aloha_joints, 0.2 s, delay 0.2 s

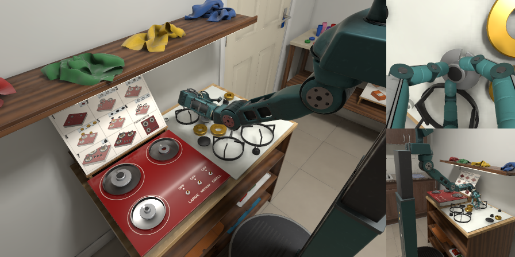R joints -2 44 46 -62 -88 -91, 617 -132 55, 3 -38 -93, -7 92 -38, 23, tips 0 -12 148, 20 11 152, -22 13 152. Torso joints 662. Base. Camera -42 585 834, 55 -50 -67, -71 -70 -6
[-0.039, 0.774, 0.796, -1.086, -1.536, -1.587, 0.16, 0.000, -0.012, 0.148, 0.020, 0.011, 0.152, -0.022, 0.013, 0.152, 0.662, 0.000, 0.000, 0.000]

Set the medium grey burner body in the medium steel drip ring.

[-0.111, 0.691, 1.146, -1.010, -1.622, -1.857, 0.05, 0.000, -0.011, 0.147, 0.003, 0.002, 0.144, -0.006, 0.004, 0.144, 0.662, 0.000, 0.000, 0.000]
